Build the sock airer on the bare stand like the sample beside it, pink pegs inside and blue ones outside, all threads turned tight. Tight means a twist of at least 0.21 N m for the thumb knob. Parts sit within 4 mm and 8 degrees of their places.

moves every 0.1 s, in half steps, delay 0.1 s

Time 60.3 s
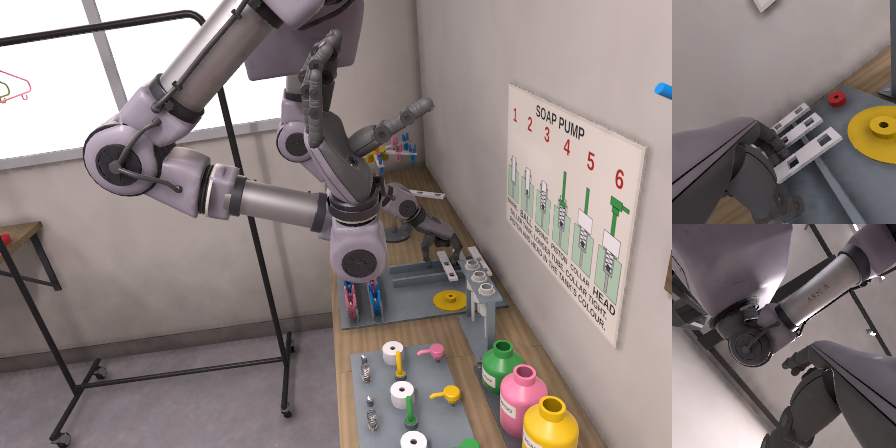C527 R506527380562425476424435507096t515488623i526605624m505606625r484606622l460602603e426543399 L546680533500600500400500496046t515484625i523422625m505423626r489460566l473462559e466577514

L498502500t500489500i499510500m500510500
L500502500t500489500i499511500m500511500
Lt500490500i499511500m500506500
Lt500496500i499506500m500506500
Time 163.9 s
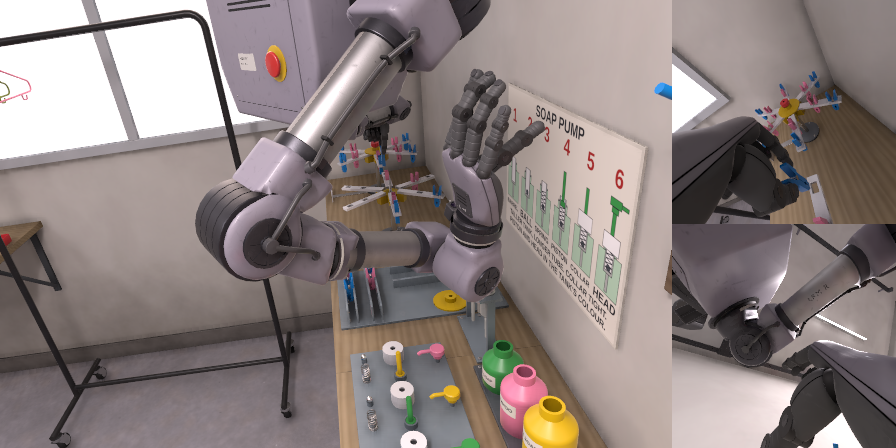C527 R544543392565425513433435465096t515488623i526605624m505606625r484606622l460602603e466559365 L520630635500600499526499403010t515471624i522438626m505455563r488457556l472460551e483576542

L502514500
L500504500502500500500
hold
hold
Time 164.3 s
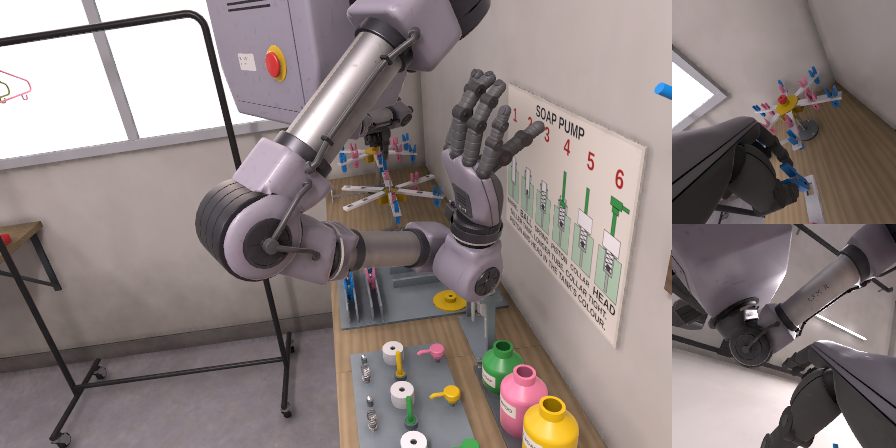C527 R544543392565425513433435465096t515488623i526605624m505606625r484606622l460602603e466559365 L521633635500600499527499404010t515471624i522438626m505455563r488457556l472460551e484575542

L500502500
L500506498
L500510498502502500500
L500512498
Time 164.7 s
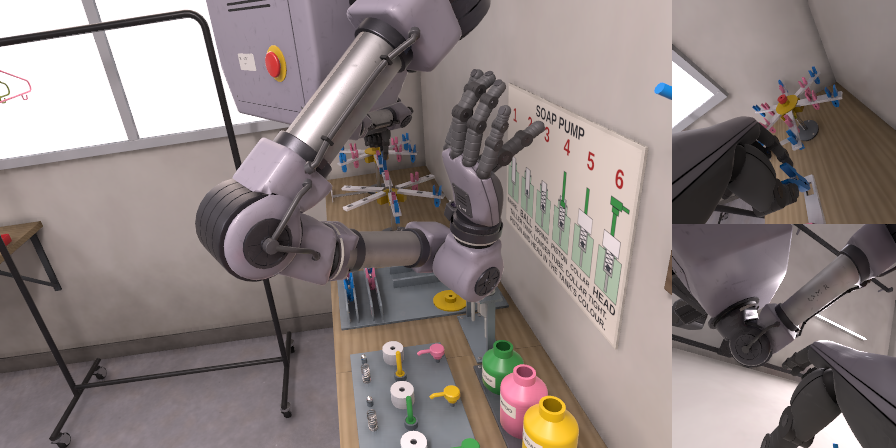C527 R544543392565425513433435465096t515488623i526605624m505606625r484606622l460602603e466559365 L521634635500600500526500403010t515471624i522438626m505455563r488457556l472460551e483576542

L500512498
L500512500
L500512500
L500512500
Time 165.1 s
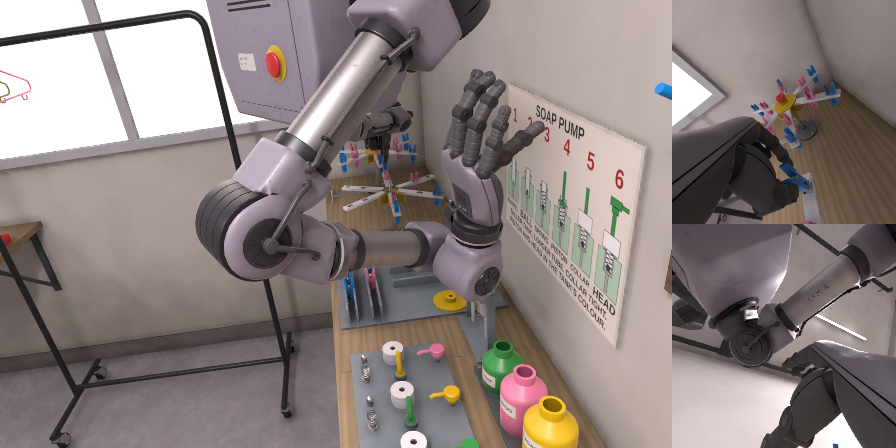C527 R544543392565425513433435465096t515488623i526605624m505606625r484606622l460602603e466559365 L521637634500600500526500403010t515471624i522438626m505455563r488457556l472460551e484576542

L500512500t502487497
L500512500
L500510500
L500512500
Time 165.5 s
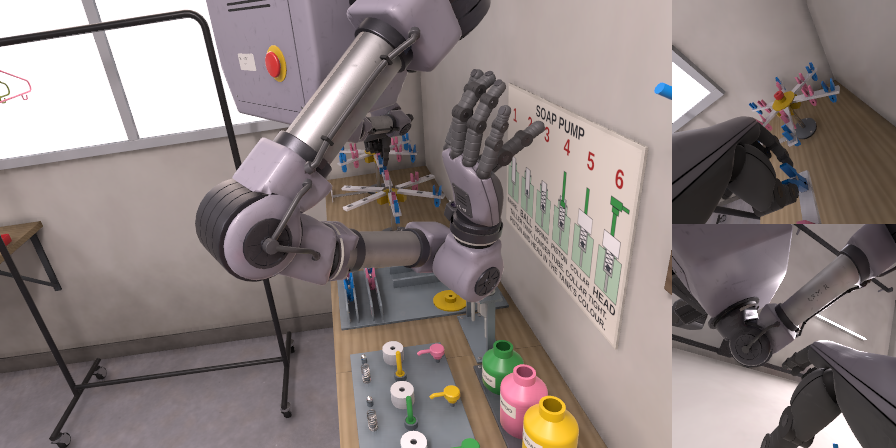C527 R544543392565425513433435465096t515488623i526605624m505606625r484606622l460602603e466559365 L521639634500600500526500403010t515471624i522438626m505455563r488457556l472460551e485575542

L500512500
L500512500
L500512500
L502512500
